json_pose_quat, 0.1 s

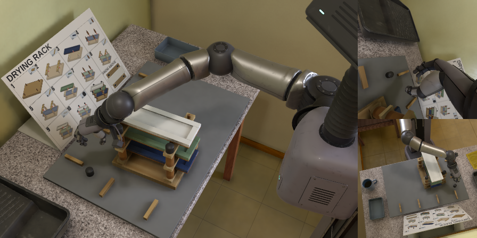R 646 -25 162, 5 -15 -99, 96 28 1, 35, tips 12 15 104, 20 63 105, 5 63 105, -9 33 56. Base. Camera 208 558 1055, 19 -63 -75, -95 -31 1
{"arm": {"position": [0.646, -0.025, 0.162], "rotation": [0.065, 0.599, 0.796, -0.045], "gripper": 0.035, "thumb": [0.012, 0.015, 0.104], "index": [0.020, 0.063, 0.105], "middle": [0.005, 0.063, 0.105], "ring": [-0.009, 0.033, 0.056]}, "base": [0.000, 0.000, 0.000]}

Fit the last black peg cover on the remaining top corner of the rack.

{"arm": {"position": [0.664, -0.008, 0.100], "rotation": [0.085, 0.580, 0.808, -0.057], "thumb": [0.012, 0.014, 0.104]}}
